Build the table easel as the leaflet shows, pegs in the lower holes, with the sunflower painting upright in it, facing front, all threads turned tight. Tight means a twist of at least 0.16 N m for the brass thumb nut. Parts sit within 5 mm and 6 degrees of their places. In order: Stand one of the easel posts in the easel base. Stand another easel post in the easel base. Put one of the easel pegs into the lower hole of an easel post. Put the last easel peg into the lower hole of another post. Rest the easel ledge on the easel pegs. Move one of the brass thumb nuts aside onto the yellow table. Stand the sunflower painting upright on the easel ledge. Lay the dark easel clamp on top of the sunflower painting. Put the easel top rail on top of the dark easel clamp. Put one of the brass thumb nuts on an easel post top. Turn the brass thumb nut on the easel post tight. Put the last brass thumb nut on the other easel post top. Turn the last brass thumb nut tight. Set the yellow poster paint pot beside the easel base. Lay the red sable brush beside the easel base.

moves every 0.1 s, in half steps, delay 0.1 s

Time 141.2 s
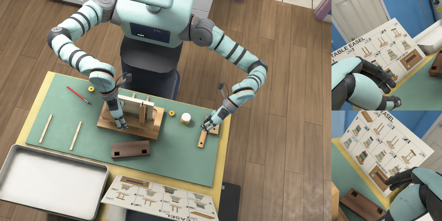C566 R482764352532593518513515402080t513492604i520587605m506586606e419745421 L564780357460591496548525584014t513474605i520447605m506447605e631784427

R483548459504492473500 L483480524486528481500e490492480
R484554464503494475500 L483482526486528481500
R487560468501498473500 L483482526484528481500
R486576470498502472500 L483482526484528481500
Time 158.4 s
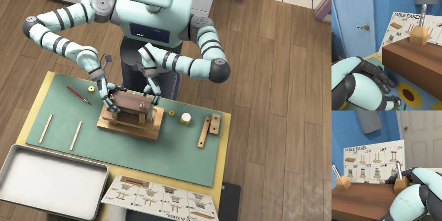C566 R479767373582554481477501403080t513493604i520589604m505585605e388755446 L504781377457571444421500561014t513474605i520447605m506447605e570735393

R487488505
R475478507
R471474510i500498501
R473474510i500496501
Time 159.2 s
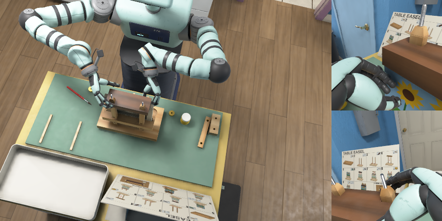C566 R472762375582553481477500403079t513493604i520585605m505585605e385752452 L504781377457571444421500561014t513474605i520447605m506447605e570736393

hold
hold
L503496516
L506496527
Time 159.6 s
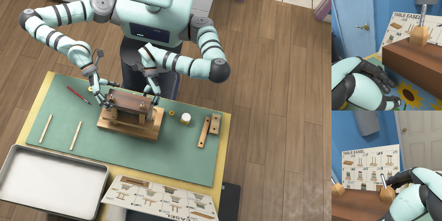C566 R472762375582554481477500403079t513493604i520585605m505585605e385752452 L504781378457571444421500561014t513474605i520447605m506447605e570735393

L507496531
L506498527
L506498517
hold
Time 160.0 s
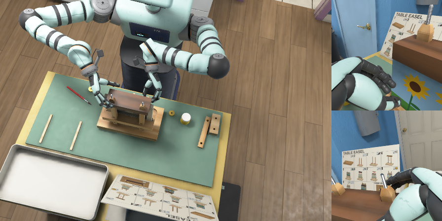C566 R472762375582553481477500403079t513493604i520585605m505585605e384752452 L505781383457571444421500561014t513474605i520447605m506447605e568730395

hold
hold
L510498498504488511500
L519498494507478523500
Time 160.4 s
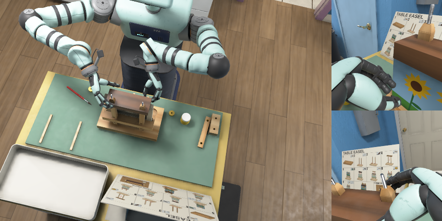C566 R472762375582553481477500403079t513493604i520585605m505585605e385752452 L506781382456570443419496558014t513474605i520447605m506447605e569730395

R502496502 L523500493508476527500
L523500493508476527500
L523500491508476527500
L521500492510474527500
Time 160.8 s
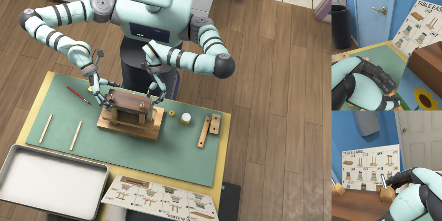C566 R472762375582554481477500403079t513493604i520585605m505585605e385752452 L510782380453564439412475541014t513474605i520447605m506447605e575731395

L521498494510474527500
L521498494508476527500
L523500493507476525500
L523500491509476525500
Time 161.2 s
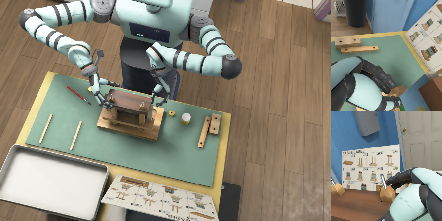C566 R472762375582554481477500403079t513493604i520585605m505585605e385752452 L515782378453559435413455522014t513474605i520447605m506447605e582733396

L521500492510476527500e533520501
L521500494508474527500e531520502
L521498494508474527500e533520503
L521500492510476527500e532520506
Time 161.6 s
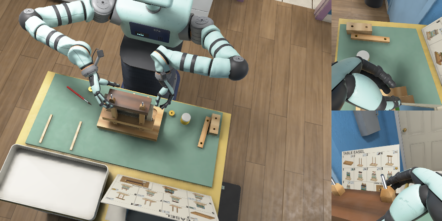C566 R472762375582554481477501403079t513493604i520585605m505585605e385752452 L519782375454555430422437502014t513474605i520447605m506447605e589737397

L521500492507476525500
L521498494507476525500
L521498494508476527500
L521498492508476527500
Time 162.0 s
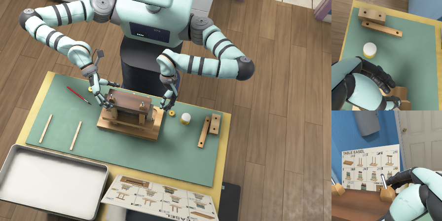C566 R472762375582554481477500403079t513493604i520585605m505585605e385752452 L524783373457550425437424484014t513474605i520447605m506447605e597739399

L521500492510474527500
L519500492510474527500
L519500492509474525500
L519498494507476525500
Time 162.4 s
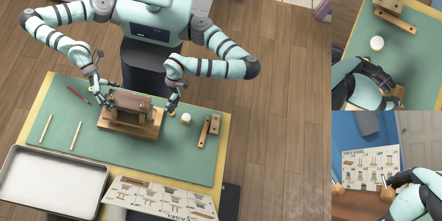C566 R472762375582554481477500403079t513493604i520585605m505585605e385752452 L528783370463548421458415468014t513474605i520447605m506447605e604741402

L521498494509476525500
L521498492509474525500
L520498490509472523500
L521498492511472522500
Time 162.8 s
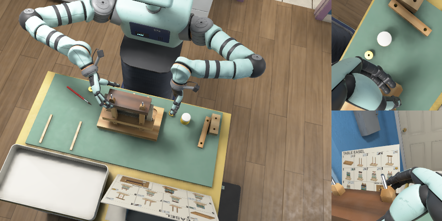C566 R472762375582554481477500403079t513493604i520585605m505585605e385752452 L533783368472548417485412454014t513474605i520447605m506447605e610743406

L519498492511472522500
L521498492511472522500
L521498492511472522500
L521498492510472520500
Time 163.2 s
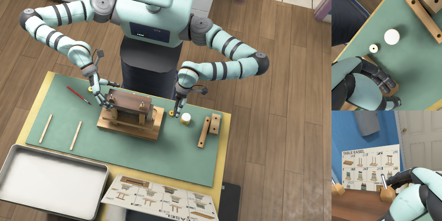C566 R472762375582554481477500403079t513493604i520585605m505585605e385752452 L537784366480551416508416447014t513474605i520447605m506447605e614744409

L520498490512472520500
L518498490512472520500
L520498490512472518500
L521496492512470518500
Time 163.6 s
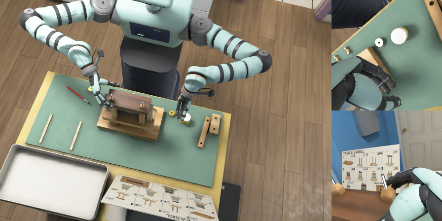C566 R472762375582554481477500403079t513493604i520585605m505585605e385752452 L542784363490557418532424443014t513474605i520447605m506447605e618745412

L521496492512470520500
L520498490514470518500
L520498490514472518500
L520496490514472518500
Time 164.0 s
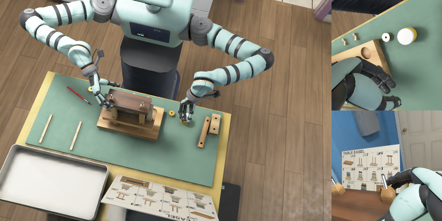C566 R472762375582554481477500403079t513493604i520585605m505585605e385752452 L547785360500565424555436446014t513474605i520447605m506447605e620745415

L520496490514470518500
L520498490512470518500
L520498490512470518500
L520496490514472518500
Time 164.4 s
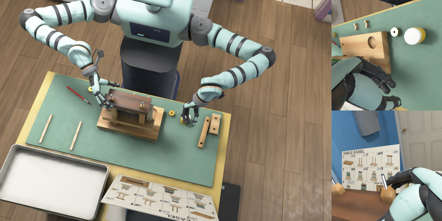C566 R472762375582554481477500403079t513493604i520585605m505585605e385752452 L552785357508574433576452456014t513474605i520447605m506447605e622746418

L522496489514472519500
L522498489512470518500
L520498490512470518500
L520496490514470518500
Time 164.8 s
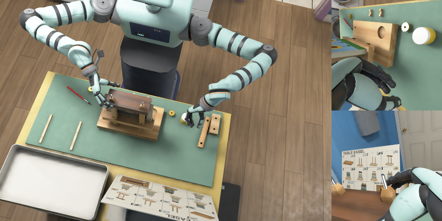C566 R472762375582554481477500403079t513493604i520585605m505585605e385752452 L556785355510581442589466468014t513474605i520447605m506447605e624746420

L520496490514470518500
L518498490514472518500
L516498490514472519500
L517496492512472520500
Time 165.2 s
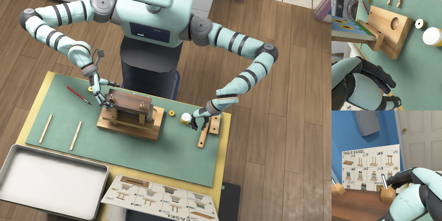C566 R472762375582554481477500403079t513493604i520585605m505585605e385752452 L560785353510588454597482486014t513474605i520447605m506447605e626747422

L517496492512470518500
L515496493514470518500
L513496493514472519500
L513498495514472519500
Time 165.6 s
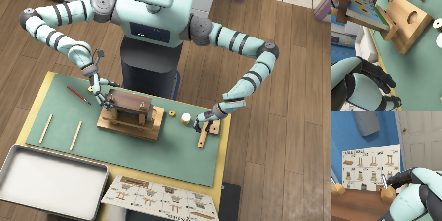C566 R472762375582554481477500403079t513493604i520585605m505585605e385752452 L564785351506594466600497507014t513474605i520447605m506447605e627747424

L511498496514472519500
L509496496512472520500
L509496496512472520500
L508496498514472519500
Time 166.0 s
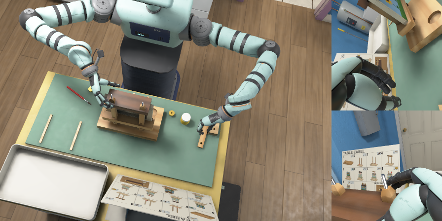C566 R472762375582554481477500403079t513493604i520585605m505585605e385752452 L566786350497597477595509529014t513474605i520447605m506447605e628747426

L508496498514472519500
L505498497514472519500
L504498499512472520500
L504498501512472520500
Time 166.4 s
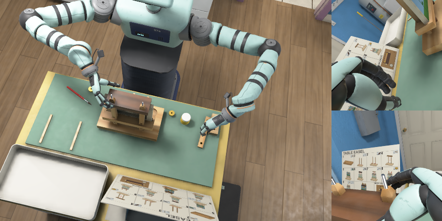C566 R472762375582554481477500403079t513493604i520585605m505585605e385752452 L567786349487598486584519550014t513474605i520447605m506447605e630747429

L506498501514472519500
L504496499514472519500
L504496499514472519500
L504498501514472519500
